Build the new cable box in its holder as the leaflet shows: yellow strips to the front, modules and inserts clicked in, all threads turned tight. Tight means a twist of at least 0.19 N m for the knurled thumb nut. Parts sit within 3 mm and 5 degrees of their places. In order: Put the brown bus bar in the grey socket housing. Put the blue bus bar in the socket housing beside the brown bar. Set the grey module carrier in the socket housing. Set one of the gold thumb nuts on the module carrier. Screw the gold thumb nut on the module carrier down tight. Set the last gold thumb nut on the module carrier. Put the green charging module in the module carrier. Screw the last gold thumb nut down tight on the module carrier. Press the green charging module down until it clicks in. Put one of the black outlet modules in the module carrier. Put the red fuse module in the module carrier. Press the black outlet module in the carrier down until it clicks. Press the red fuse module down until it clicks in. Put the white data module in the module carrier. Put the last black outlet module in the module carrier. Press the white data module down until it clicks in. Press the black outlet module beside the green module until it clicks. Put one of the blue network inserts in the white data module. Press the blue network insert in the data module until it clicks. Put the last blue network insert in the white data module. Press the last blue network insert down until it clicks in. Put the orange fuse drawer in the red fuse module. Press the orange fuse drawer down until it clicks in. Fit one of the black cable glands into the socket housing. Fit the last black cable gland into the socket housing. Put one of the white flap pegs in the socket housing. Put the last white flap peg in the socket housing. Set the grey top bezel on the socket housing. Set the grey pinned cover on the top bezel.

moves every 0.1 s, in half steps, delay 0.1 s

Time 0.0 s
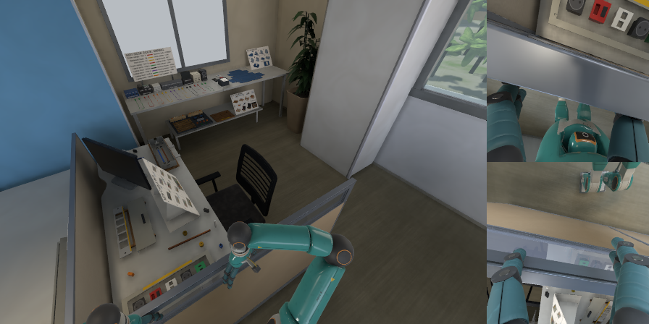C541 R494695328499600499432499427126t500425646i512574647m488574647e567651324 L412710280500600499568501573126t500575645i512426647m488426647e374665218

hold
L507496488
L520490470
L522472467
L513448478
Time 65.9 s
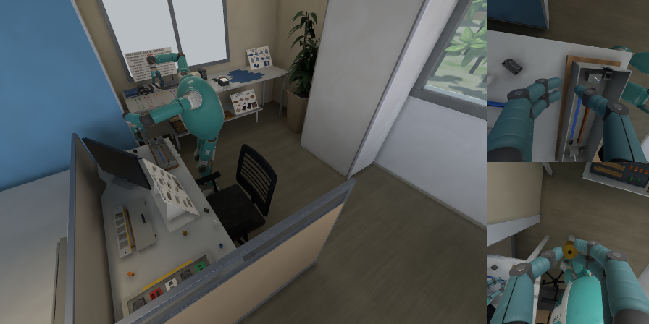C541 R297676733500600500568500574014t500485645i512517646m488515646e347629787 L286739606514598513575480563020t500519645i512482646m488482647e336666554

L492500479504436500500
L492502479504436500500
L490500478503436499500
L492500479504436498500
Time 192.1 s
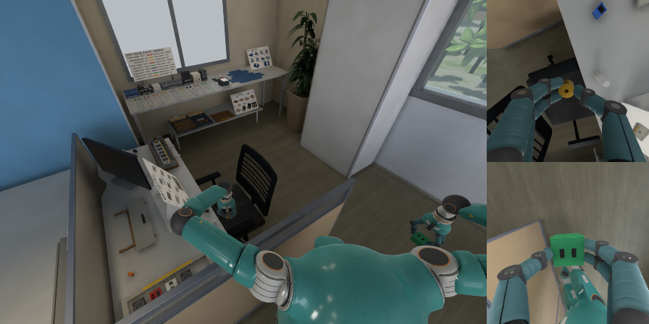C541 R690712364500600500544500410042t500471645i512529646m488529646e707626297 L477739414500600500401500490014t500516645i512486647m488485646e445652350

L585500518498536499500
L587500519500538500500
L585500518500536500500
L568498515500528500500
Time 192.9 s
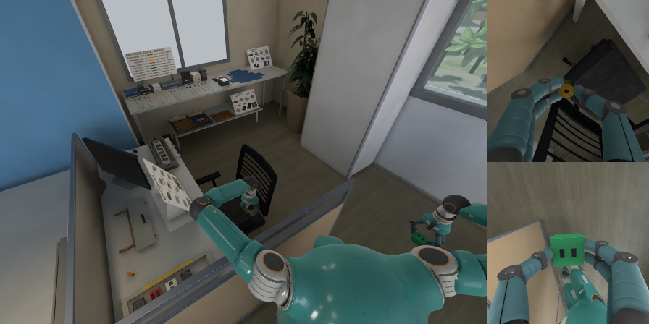C541 R690712364500600500544500410042t500471645i512529646m488529646e707626297 L505739420501600500405501531014t500516645i512486647m488485646e458657366

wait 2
B500495493
B499488480
B498481467
B497475456
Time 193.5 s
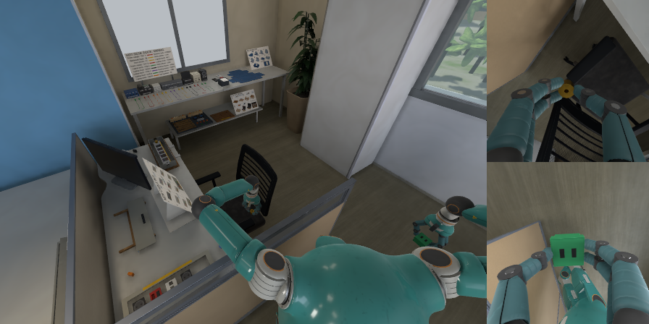C541 R693711361500600500541500409042t500471645i512529646m488529646e709626294 L509739421501600500406501534014t500516645i512486647m488485646e462657369

B496470450
B496469448
B497471449
B498475456
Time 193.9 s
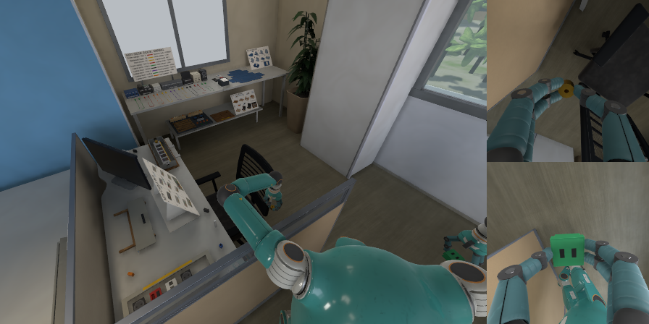C541 R714712341500600500527500404042t500471645i512529646m488529646e719626272 L541739428501600500412501547014t500516645i512486647m488485646e486657383

B498480466
B498487477
B499495491
B503498498
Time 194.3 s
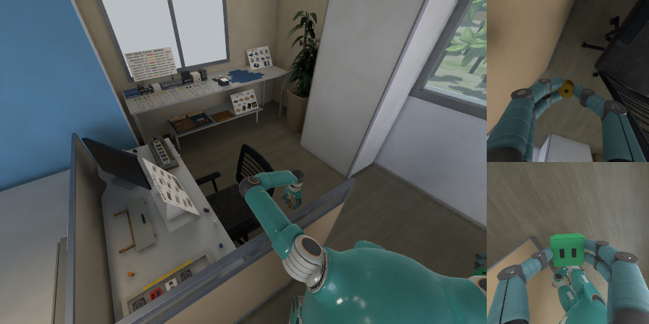C541 R727712324500600500517500401042t500471645i512529646m488529646e724626255 L565739429500600500418500557014t500516645i512486647m488485646e504657391

B509496498
L501502503500500500500 B515492495
L505500503 B520487492
B526483490
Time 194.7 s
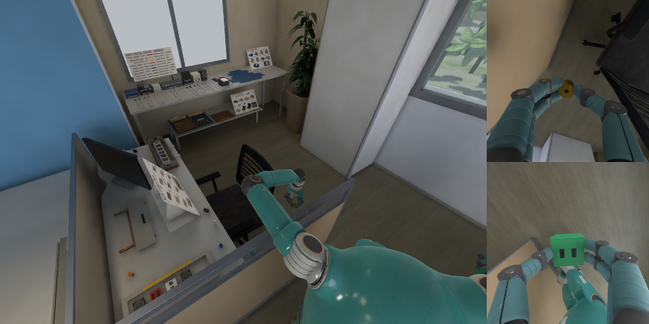C541 R729711326500600500516500401042t500471645i512529646m488529646e726626257 L568739432501600500418501557014t500516645i512486647m488485646e508657395

B531480489
B536477487
B541474485
B545472483
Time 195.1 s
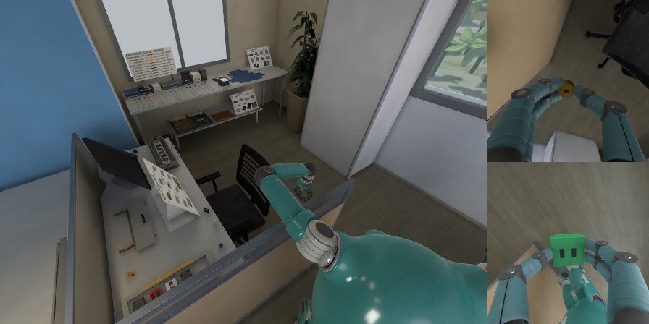C541 R742712332500600500512500401042t500471645i512529646m488529646e737626263 L585739444501600500420500560014t500516645i512486647m488485646e523657409

B549469482
B552467481
B554466480
B556464479
